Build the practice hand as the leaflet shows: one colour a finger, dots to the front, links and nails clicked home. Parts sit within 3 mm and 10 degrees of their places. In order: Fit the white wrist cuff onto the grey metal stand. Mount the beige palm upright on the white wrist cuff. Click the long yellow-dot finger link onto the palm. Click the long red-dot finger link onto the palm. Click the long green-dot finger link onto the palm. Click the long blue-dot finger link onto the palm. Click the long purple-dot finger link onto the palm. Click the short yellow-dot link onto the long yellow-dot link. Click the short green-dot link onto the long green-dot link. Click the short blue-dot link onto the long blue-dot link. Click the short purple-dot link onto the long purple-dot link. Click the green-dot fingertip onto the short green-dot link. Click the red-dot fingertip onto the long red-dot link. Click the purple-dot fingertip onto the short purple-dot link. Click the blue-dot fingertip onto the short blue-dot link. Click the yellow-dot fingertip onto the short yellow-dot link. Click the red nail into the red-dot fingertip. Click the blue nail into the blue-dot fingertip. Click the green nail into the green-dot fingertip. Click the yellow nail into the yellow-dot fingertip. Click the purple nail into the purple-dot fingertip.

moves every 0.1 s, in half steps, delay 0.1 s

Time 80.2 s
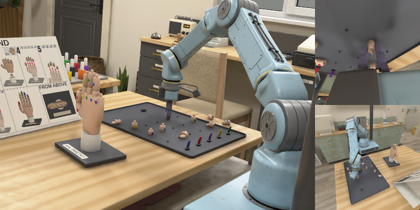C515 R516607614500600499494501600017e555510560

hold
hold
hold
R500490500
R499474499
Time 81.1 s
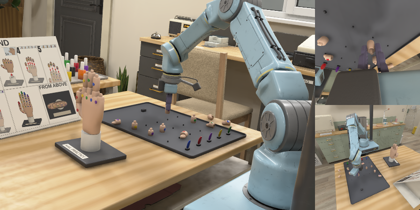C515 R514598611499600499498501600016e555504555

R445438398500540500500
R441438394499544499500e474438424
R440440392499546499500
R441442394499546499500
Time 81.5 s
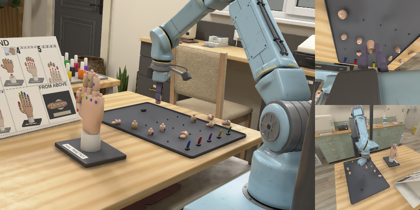C515 R503585591499600500526500597016e549489540

R443442393500546500500
R440442390500546500500
R441444394499546499500
R440444392499546499500
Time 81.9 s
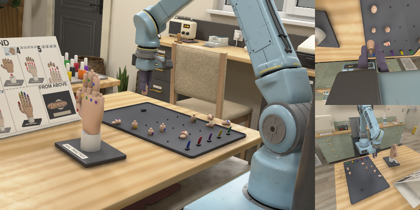C515 R491572567499600500557500582016e545479522

R440444392500546500500
R439444391499546501500
R439446391499546501500
R439448391500544500500
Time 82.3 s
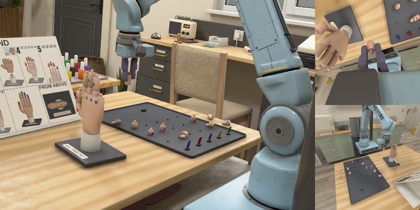C515 R478560544500600500582500557016e542473507

R444456397500538500500
R450470410500530500500
R469500442499516501500
R484528474499506501500
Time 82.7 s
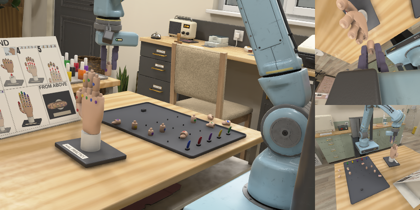C515 R466551522500600500595500532016e539472496

R495534494
R499522499
R500508500500500500500
hold
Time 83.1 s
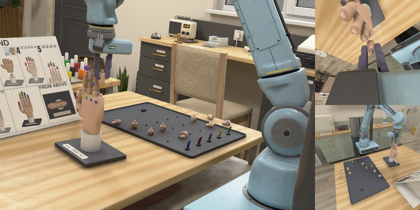C515 R464556518500600500596500529016e536473496

hold
hold
R500514500
R500526500
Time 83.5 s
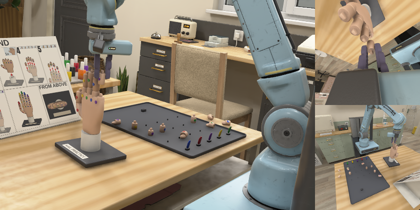C515 R464557518500600500596500529016e536473496

R500526500
R500522500
R501518499501496499500
R503512500501492499500
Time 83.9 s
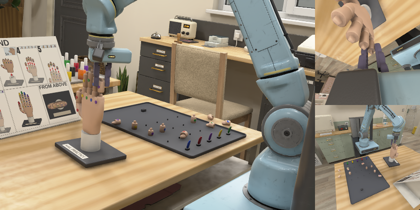C515 R464562518500600500596500529016e534474497

R501506501500492500500
R500504503500498500500
R497502503500508500500
R496502501500516500500
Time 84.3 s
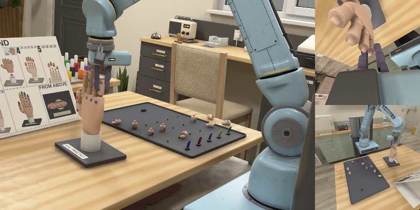C515 R464563518500600500595500532016e534474497

R497502500501512501500
R499504499
R500508500501496501500
R500512500500492500500
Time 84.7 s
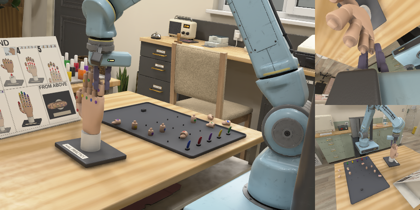C515 R464564518500600500597500526016e533474497

R500512500
R500516500
hold
hold
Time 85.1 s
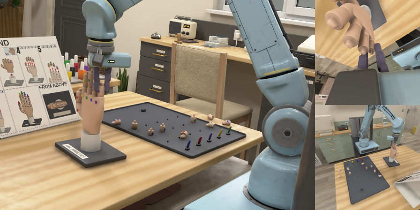C515 R464565518500600501596500529016e533474497

hold
R499508501
R499502501500500500510
R499500501500500500507
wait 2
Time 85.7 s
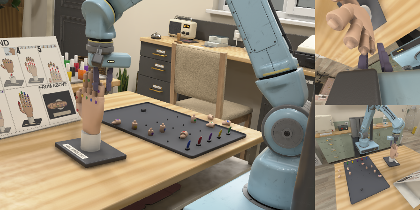C515 R464565518500600500596500529025e533475497

hold
R499500499
R496500498
R496500498
hold
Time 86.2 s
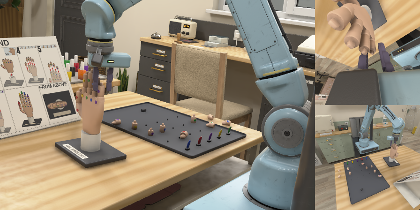C515 R464565518500600500596500529023e533475497

hold
R500486500
R500468500
R500446500
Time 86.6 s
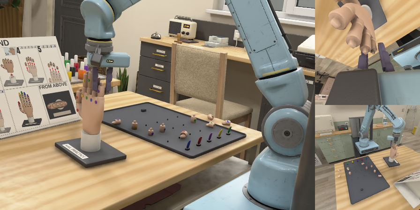C515 R463564518500600500596500529023e533474497

R501434501
R505432514500494500500
R513448532500484500506
R523498558499468499500
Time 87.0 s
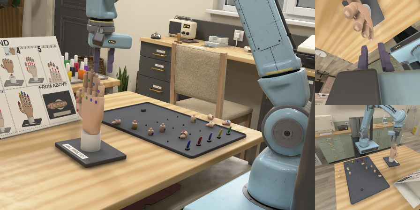C515 R464550519500600501595500531023e537472495

R532552577499454499500e503512548
R534580588499446499500
R536582587499442501500
R534582585500442500500
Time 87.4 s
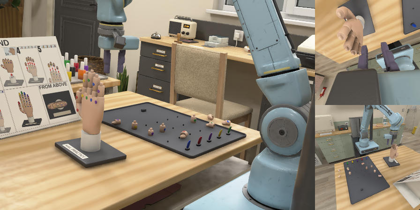C515 R470557534501600500581500558029e538474504

R534584585500444500500
R534584585500444500500
R536584584501442501500
R536584584501442501500
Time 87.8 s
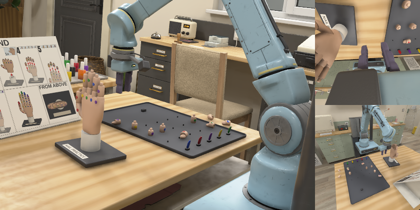C515 R477575553500600499549501587029e537481519

R534584582500444500500
R528574575500452500500
R524564565501462501500
R520548549501476501500
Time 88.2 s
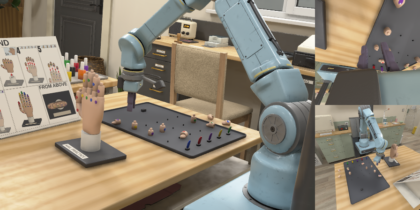C515 R484593570500600499510501599029e538491535

R514536536500488500500
R509522522
R506512513
R503504506
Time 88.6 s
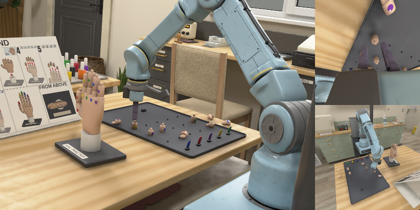C515 R487601579500600499498501600029e539498543

hold
hold
hold
R499516501
